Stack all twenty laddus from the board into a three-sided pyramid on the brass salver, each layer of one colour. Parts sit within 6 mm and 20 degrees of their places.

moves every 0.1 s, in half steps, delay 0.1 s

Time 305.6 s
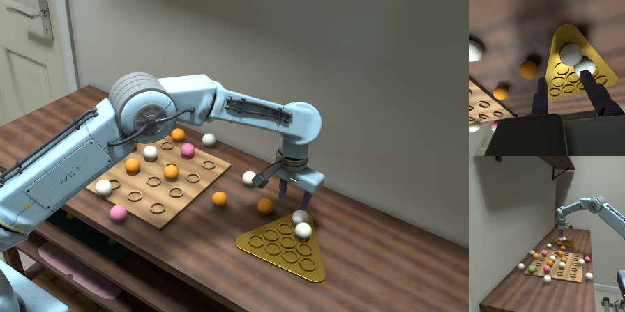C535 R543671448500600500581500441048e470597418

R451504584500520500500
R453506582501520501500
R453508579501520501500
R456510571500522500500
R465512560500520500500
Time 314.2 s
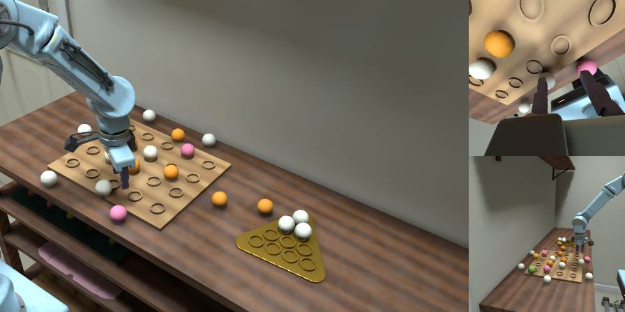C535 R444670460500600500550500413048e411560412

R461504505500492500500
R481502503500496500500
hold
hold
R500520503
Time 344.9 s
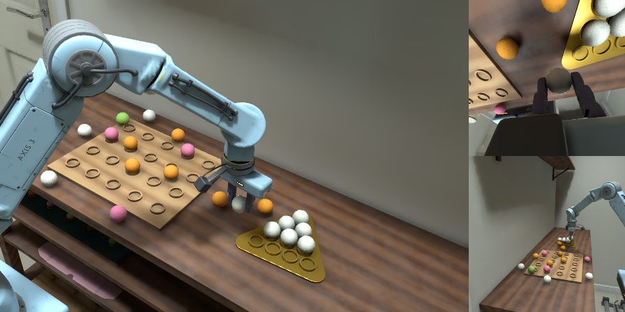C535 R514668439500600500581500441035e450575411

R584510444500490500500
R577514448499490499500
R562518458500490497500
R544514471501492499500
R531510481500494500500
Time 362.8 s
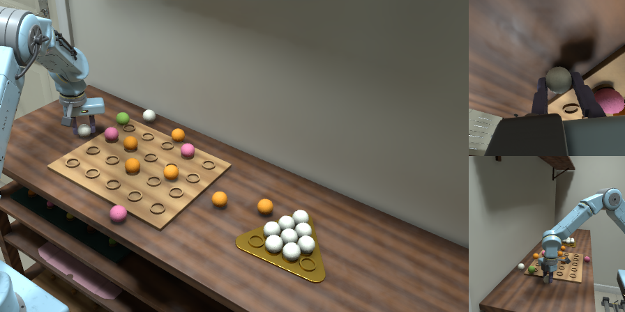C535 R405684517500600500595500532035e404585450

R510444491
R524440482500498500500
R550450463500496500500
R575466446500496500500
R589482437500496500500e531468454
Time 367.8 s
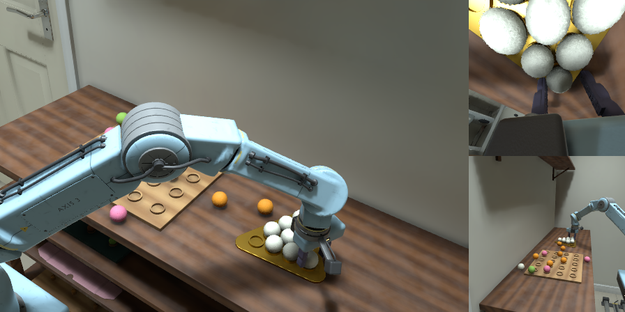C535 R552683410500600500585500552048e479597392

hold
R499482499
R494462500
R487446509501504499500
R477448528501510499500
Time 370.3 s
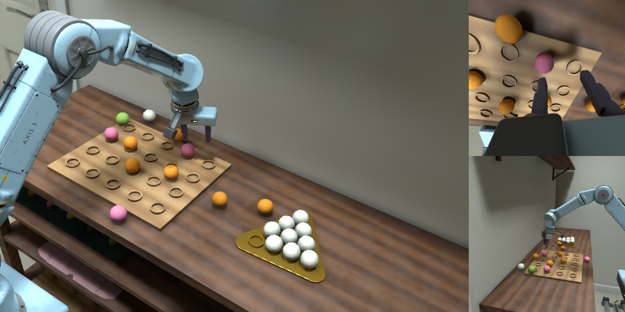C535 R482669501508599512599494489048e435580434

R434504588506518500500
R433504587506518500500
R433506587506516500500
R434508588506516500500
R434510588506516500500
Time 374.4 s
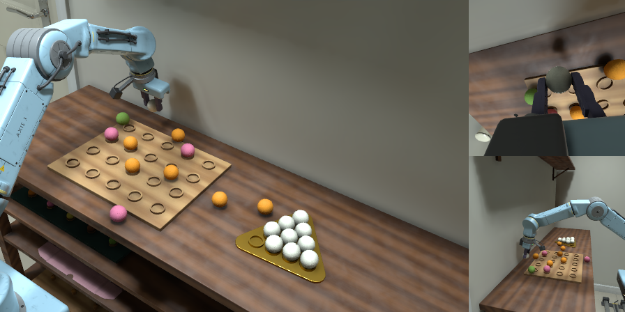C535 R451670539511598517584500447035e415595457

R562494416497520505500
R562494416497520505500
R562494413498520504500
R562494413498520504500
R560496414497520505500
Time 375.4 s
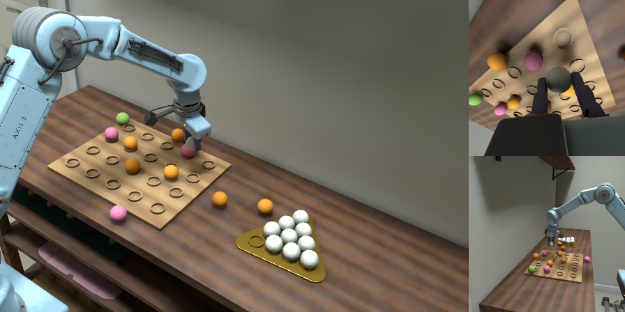C535 R487667490506599510556505418035e430578435

R562502413496520504500
R560504414496520504500
R562504416497520503500
R563504414498520504500
R563504414497520505500e535510482
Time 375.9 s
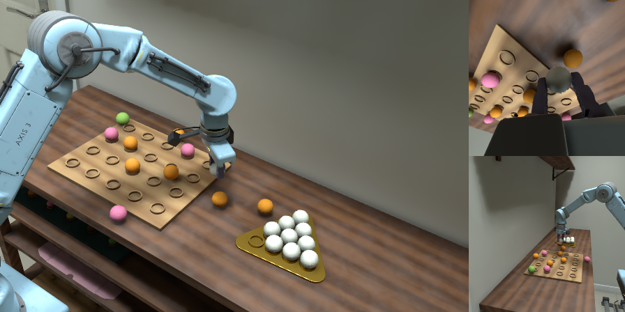C535 R502667469504600506541504409035e439577427

R563506414496520504500
R562508413496520501500
R559512416496520501500
R552516427497520503500
R544518442497520503500
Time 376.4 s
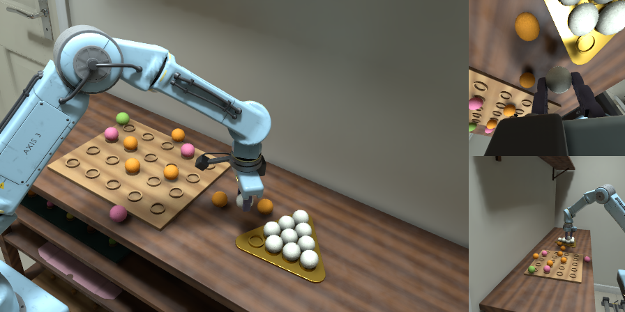C535 R521669442502600502521502402035e449580421

R534514457497516503500
R523510472497512500500
R511506485497508500500
hold
hold
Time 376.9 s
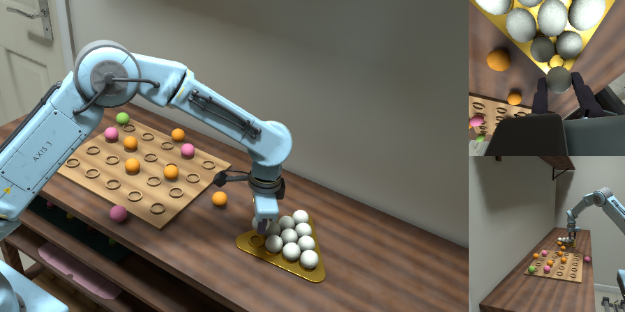C535 R529673432500600500508500400035e456584420

hold
R497520500
R493538498
R494538500
R497530500
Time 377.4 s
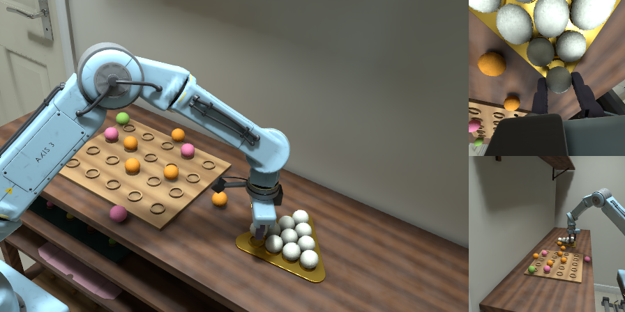C535 R528678432500600500508500400035e457585420

R500522500
R500514500
R500506500
R500504500501500501513
hold
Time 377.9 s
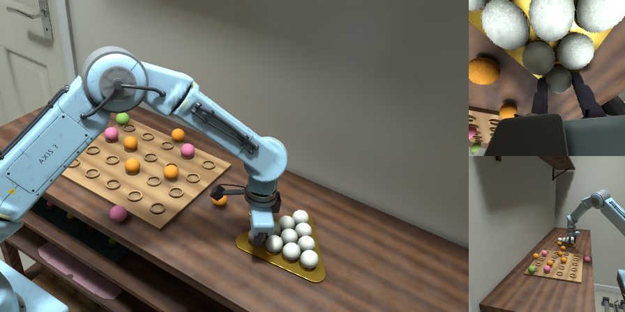C535 R528682432500600500508500400035e458587421

R500500500500500500500
hold
hold
R500500500
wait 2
R500486503
R500472506500498500500
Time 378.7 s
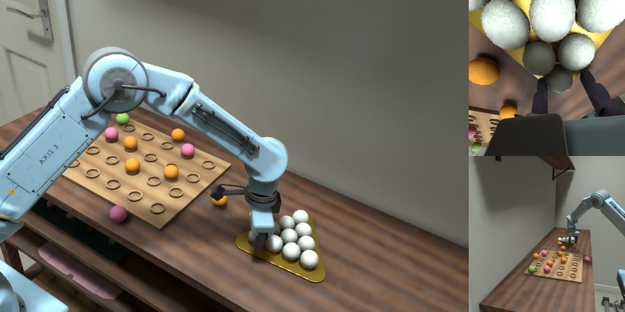C535 R528682432500600500508500400048e459587421

R498458507500494500500
R501452513500488500500
R505462536500478500500
R509480561500470500500
R513498574500466500500
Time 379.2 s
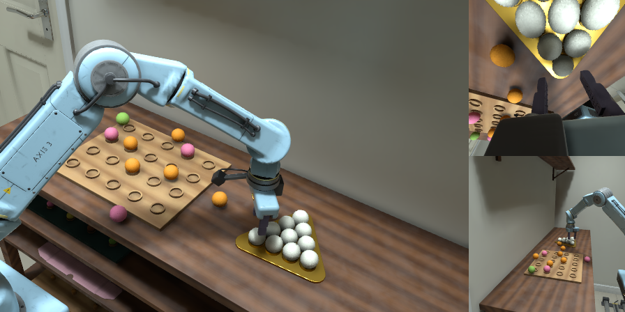C535 R528672436500600500517500402048e456584420

R511506573500466500500
R510510566500466500500
R507510553501466499500
R505508539501472499500
R503504524500482500500
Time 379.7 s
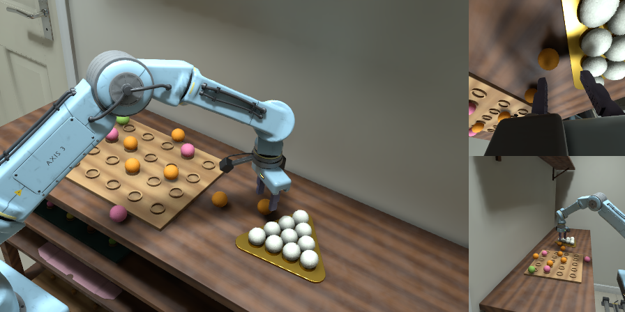C535 R531673453500600500545500411048e460592426

R501502513500490500500
hold
R500500500
hold
R500504500
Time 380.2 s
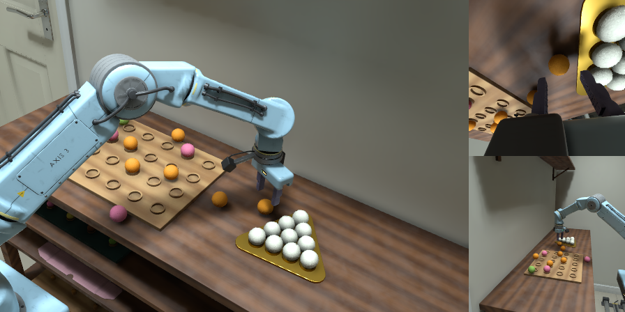C535 R531674457500600500556500417048e461593427

R501520499
R503538500
R503540500
R500532500
R500522497
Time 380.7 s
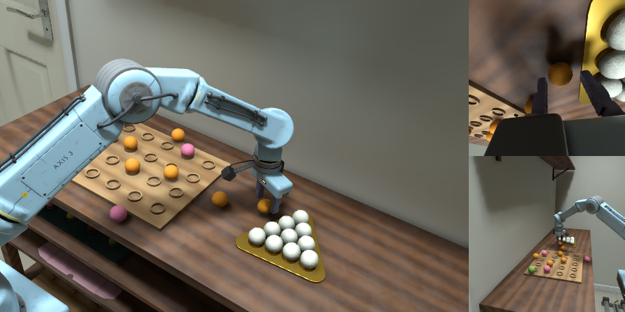C535 R531681457500600500556500417048e462596428

R502516496
hold
R500504500
R500502500500500500485
hold
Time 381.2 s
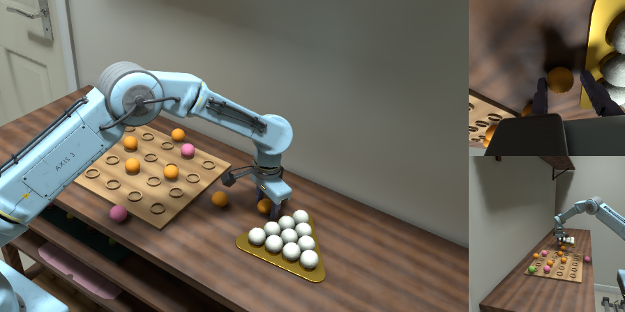C535 R532684457500600500555500417048e463597428

hold
hold
hold
hold
hold
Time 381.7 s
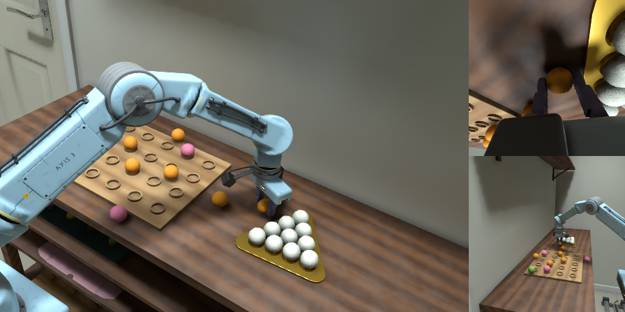C535 R532685457500600500555500417037e463597428

hold
R500482500500500500497
R501462499500498500497
R505446493500490500500
R512440484500480500500
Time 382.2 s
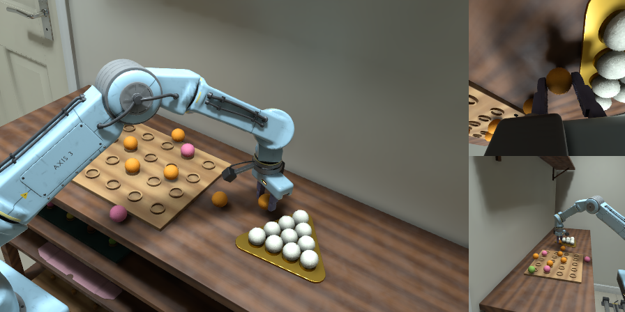C535 R532679457500600500557500418035e462596427

R535444464500472500500
R555454448499468499500
R558470445500466500500
R547478453500466500500
R535486464500472500500
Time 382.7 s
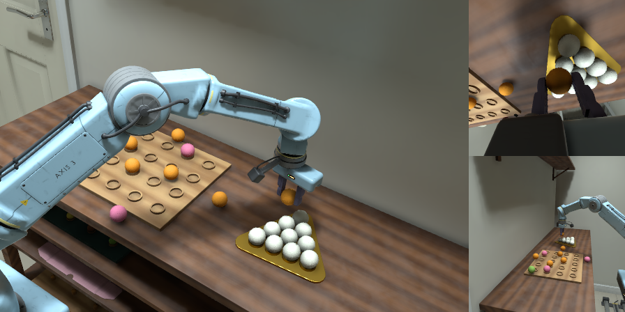C535 R543667445500600500577500437035e468595418

R526490475500478500500
R512496487500488500500
hold
hold
hold
R501520501
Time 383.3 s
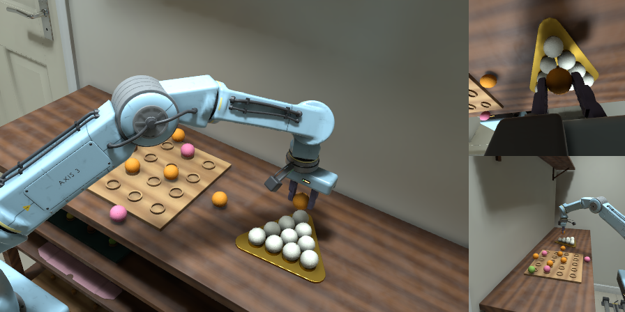C535 R548665441500600500585500448035e472597414

R503540500
R503544500
R500532500
R500522500
R500514500
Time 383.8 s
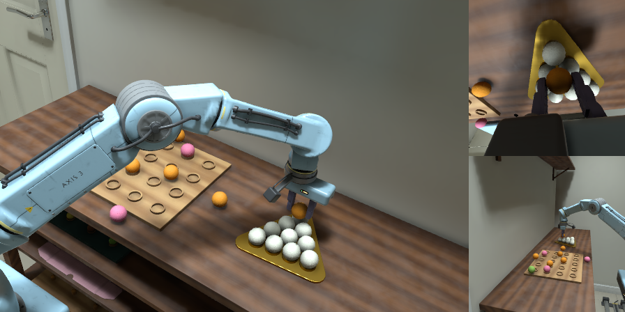C535 R548673441500600500585500448035e473599415

hold
R500504500500500500513
hold
hold
hold
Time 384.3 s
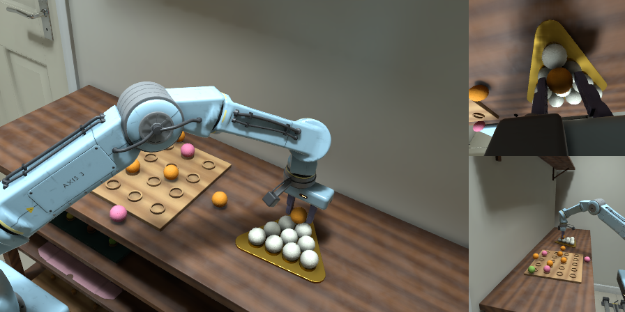C535 R548676441500600500585500448045e474600415

hold
hold
R499482501
R494462502
R484448506
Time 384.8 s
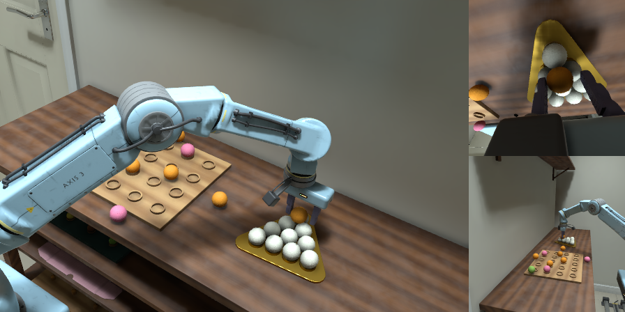C535 R548675441499600500585501448048e473600415

R468450512
R441472523
R414498533e436444522
R403516541e432450526
R404520540
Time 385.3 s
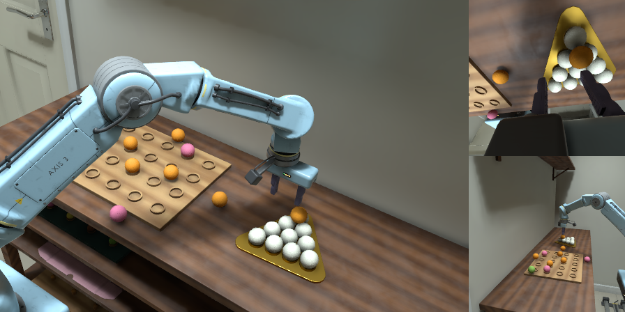C535 R535665446500600500585500448048e463588417

R404524537
R407524537
R419524535
R433522527
R452518518
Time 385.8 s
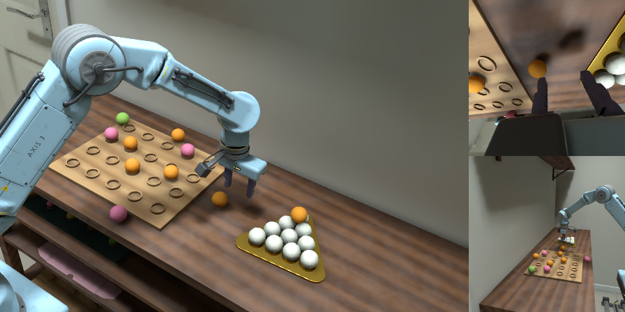C535 R510671456500600500585500448048e448579422

R468512512
R485504508
hold
R500500500
hold
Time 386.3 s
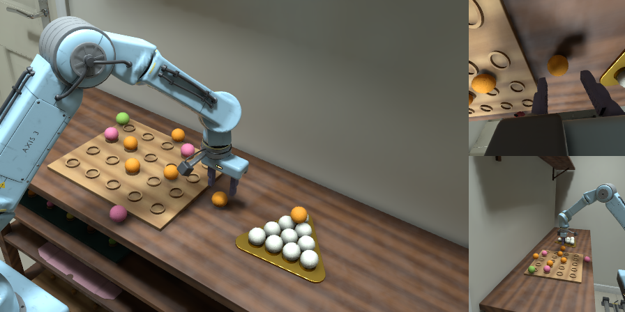C535 R503674459500600500585500448048e444577423

R500504500
R500520500
R499538501
R500540500
R500532500
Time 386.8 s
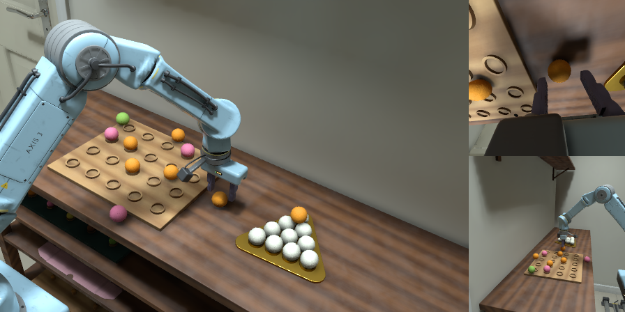C535 R502678460500600500585500448048e445579424

R501520499
R503514500
R501508499
R500504500
R500502500
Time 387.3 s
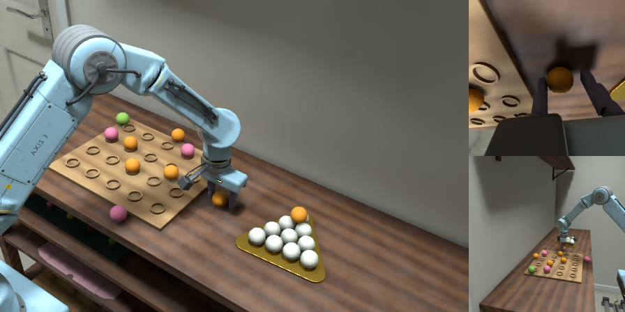C535 R503684459500600500585500448048e447581426

hold
R500500500500500500485
hold
hold
hold
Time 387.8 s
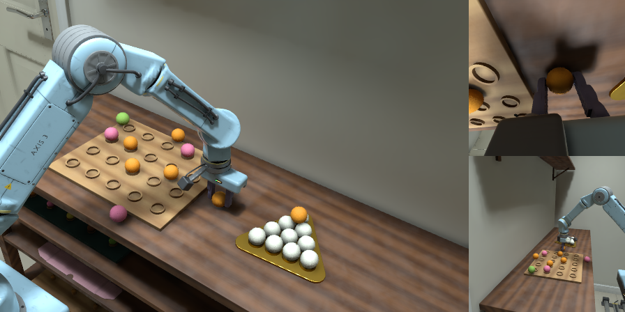C535 R503684459500600500585500448037e448582426

R500500500500500500495
hold
hold
R500482500500500500507
R501464499
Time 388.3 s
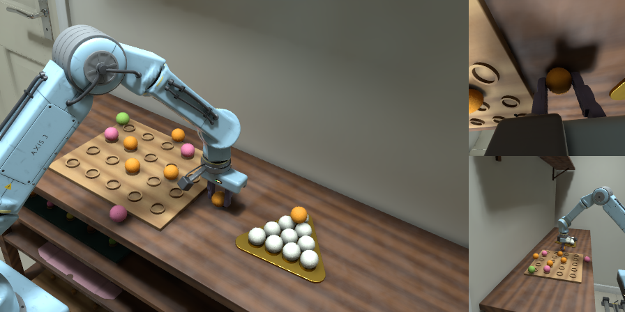C535 R503684459499600500585500448035e448582426

R506448495
R518444490500498500500
R541450474
R565460458500498500500
R577472451500498500500
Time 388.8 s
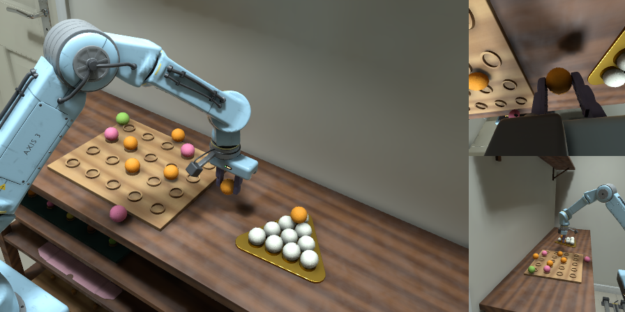C535 R509671455500600500586500449035e446578421

R578482449500498500500
R581488449500498500500
R582488448500498500500
R580492448500498500500
R578494449501498499500
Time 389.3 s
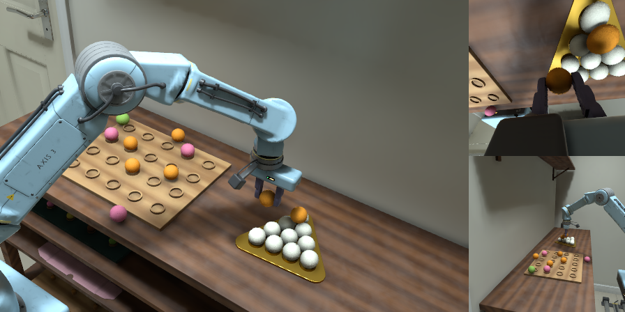C535 R531666441499600500587501450035e459583415

R571496456
R557498465499498499500
R541500474
R528500480500498500500
R515498490
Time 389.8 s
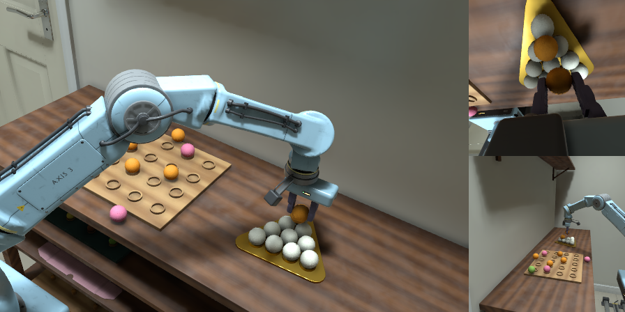C535 R547665431500600500588500452035e470592409

R506500498
hold
hold
R500520500
R500538500
R500542500
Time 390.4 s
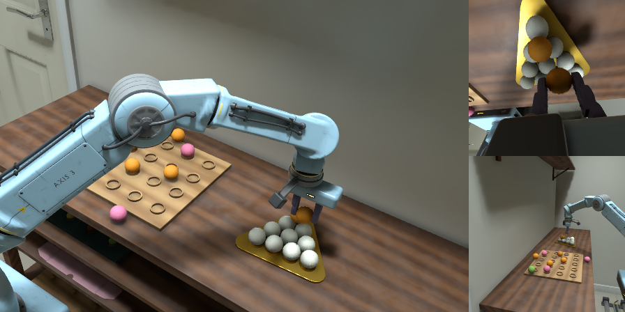C535 R548667430500600500588500452035e472594409

R500530500
R499522501
R500516500
R500508500
R500504500500500500513
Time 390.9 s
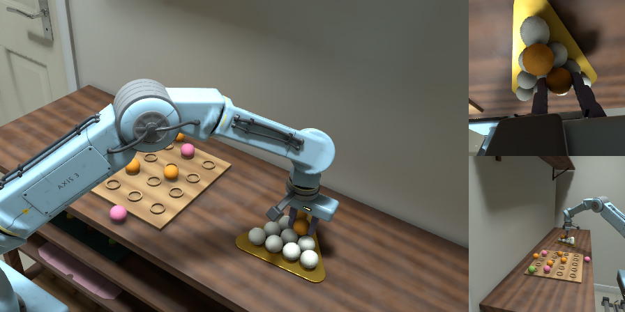C535 R548675430500600500588500452035e473596409

hold
hold
hold
hold
hold
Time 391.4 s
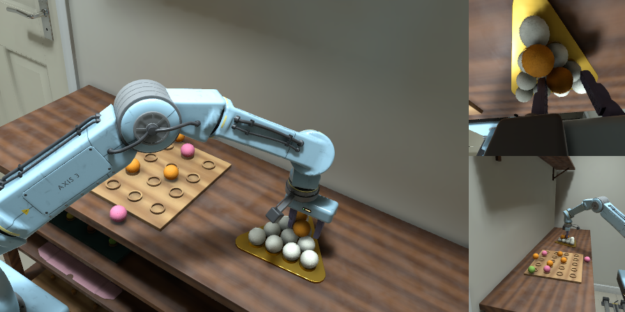C535 R548675430500600500588501452048e473596409

R499482501
R494464502
R488450508500504500500
R476448516500510500500
R451464533500516500500
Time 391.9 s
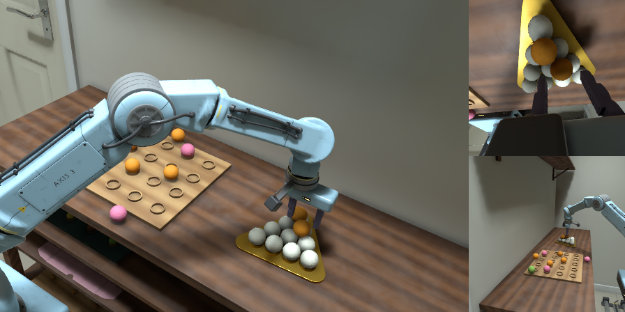C535 R546667432500600500587500450048e471593409

R428484548500518500500
R415498557500518500500e437458535
R416502556500518500500e437464535
R416504556499518501500
R416504556499518501500
